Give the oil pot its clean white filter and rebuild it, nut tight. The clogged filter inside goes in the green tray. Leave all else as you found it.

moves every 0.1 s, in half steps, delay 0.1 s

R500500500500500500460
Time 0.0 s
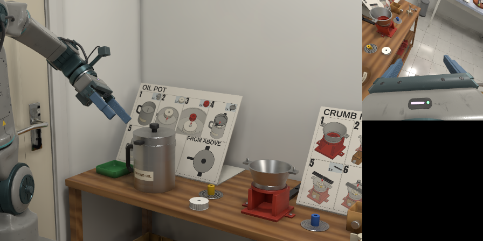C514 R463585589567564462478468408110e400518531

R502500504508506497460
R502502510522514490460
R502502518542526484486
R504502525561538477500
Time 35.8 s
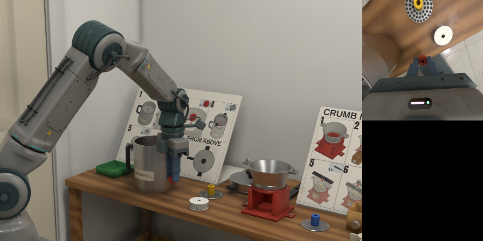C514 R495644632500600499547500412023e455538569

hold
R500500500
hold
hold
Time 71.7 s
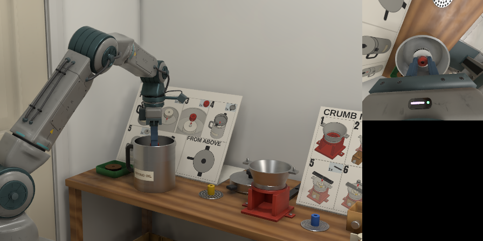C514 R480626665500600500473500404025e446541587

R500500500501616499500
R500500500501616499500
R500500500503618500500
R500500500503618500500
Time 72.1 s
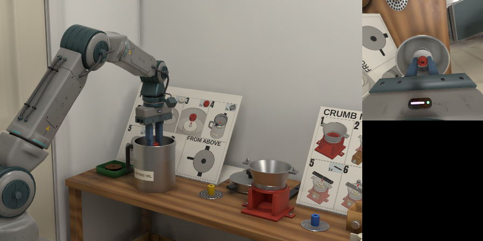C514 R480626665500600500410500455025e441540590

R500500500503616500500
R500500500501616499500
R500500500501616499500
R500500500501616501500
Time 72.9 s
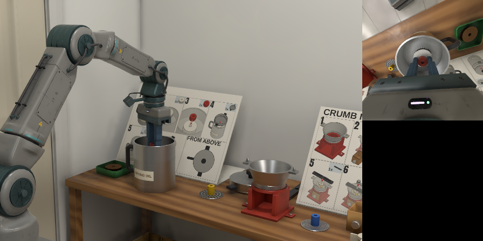C514 R480626665500600500464500593024e432539596

R500500500501618501500
R500500500503616500500
R500500500503616500500
R500500500501616501500
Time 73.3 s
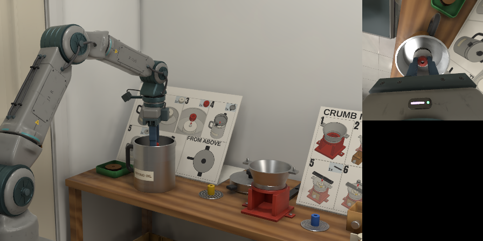C514 R480626665500600500536500593024e427540599

R500500500501616501500
R500500500501616501500
R500500500500616500500
R500500500500616500500
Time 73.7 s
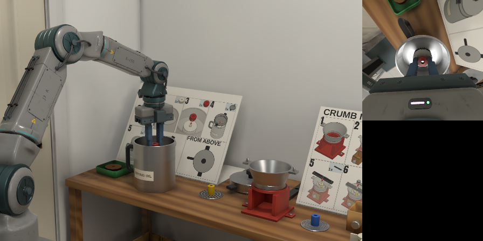C514 R480626666500600500593500537024e423541603

R500502500500618500500
R500502500500618500500
R500502500500616500500
R500502500500608500512
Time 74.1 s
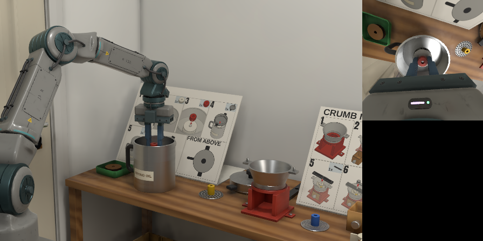C514 R480626666500600500589500455024e418543607

R500500500500570500500e480510517
R500500500500528500500
hold
hold
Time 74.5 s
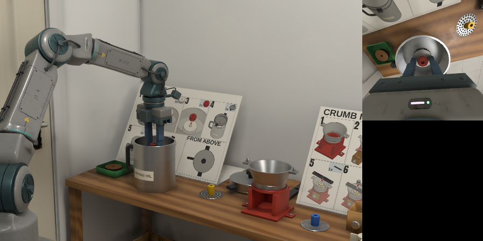C514 R480627666500600500571500430036e416544609

hold
hold
R499500499500454500500
R499500499500406500500
R501500499500384500500
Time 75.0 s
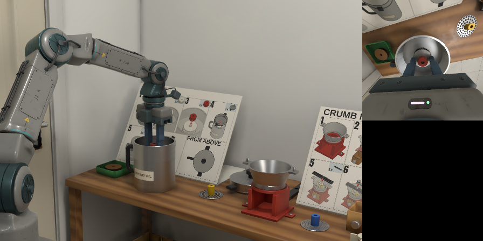C514 R479627666500600500584500446036e417543607

R503500500500384500500
R500500500500384500500
R500498500501384499500
R500500500500384497500
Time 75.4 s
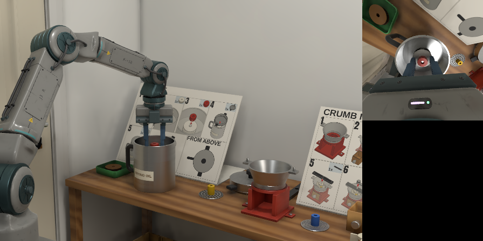C514 R480627665500600500596500527036e422541603

R500500500499384499500
R500500500497384500500
R501500499500384500500
R500500500500384500500
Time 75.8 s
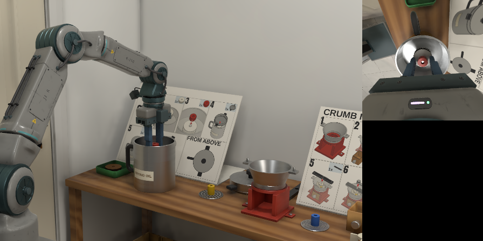C514 R480627665500600500536500593036e427540600

R500498500500384500500
R500498500499384499500
R500500500499384499500
R499500499499382499500
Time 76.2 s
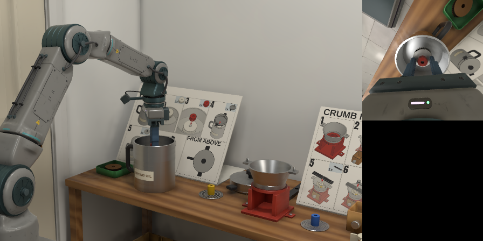C514 R480626665500600500455500589036e431539596

R500500500499384499500
R501500499499384499500
R500500500497384500500
R500500500497384500500
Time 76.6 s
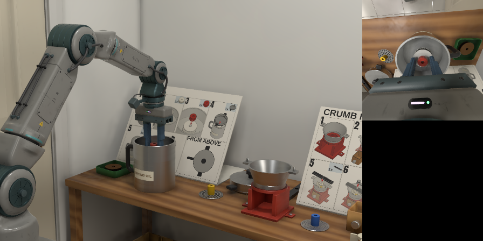C514 R480626665501600500407501536036e436539593

R500500500499384501500
R500500500500384500500
R500500500500384500500
R500500500499384499500
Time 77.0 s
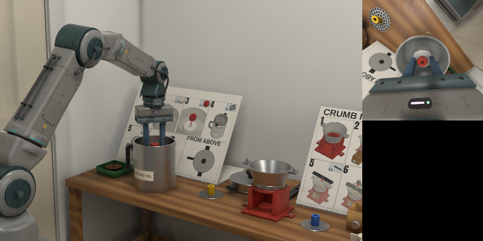C514 R480626665500600500410500455036e440539591

R500500500499382499500
R500500500499382499500
R500500500499384499500
R500500500497384500500
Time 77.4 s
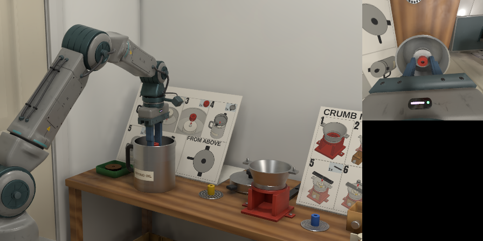C514 R480626665501600500474500404036e445540588

R500500500499384501500
R500500500500384500500
R500500500500384500500
R500500500499384499500
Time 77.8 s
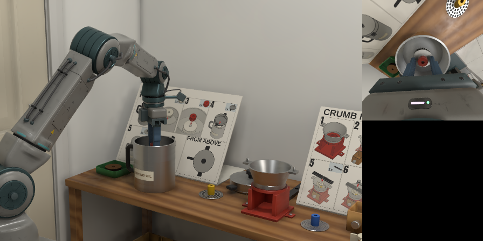C514 R480626665500600500553500416036e450542585

R500500500497392500464e532516486
R500500500500430500500
R500500500500472500500
hold
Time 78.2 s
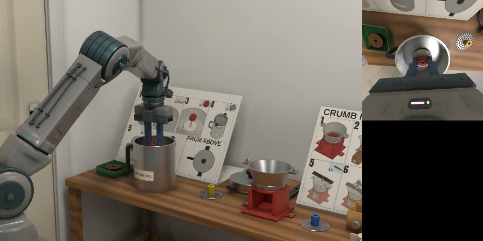C514 R480626665500600500593500463025e455544583

R500500500500508500500
R500502500500546500500
R500502500500584500500
R500502500501606501500
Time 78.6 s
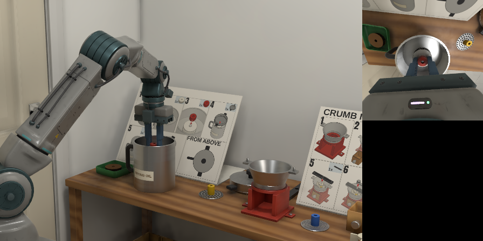C514 R480626665500600500578500437025e453543584

R500502500503610500500
R500502500503612500500
R500502500501612499500
R500502500501610501500
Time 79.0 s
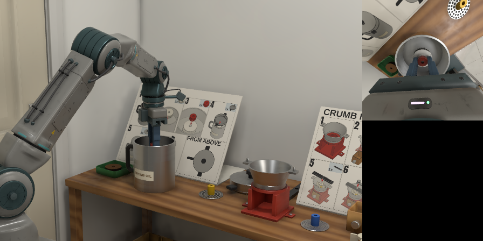C514 R480626665500600500509500400025e447541587

R500502500501610501500
R500502500501610501500
R500502500501610499500
R500502500501610499500
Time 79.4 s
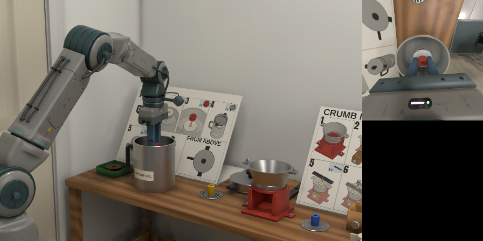C514 R480626666500600500444500417025e443540590

R501502499503610500500
R501502499503612500500
R501502499503612500500
R500502500500610500500
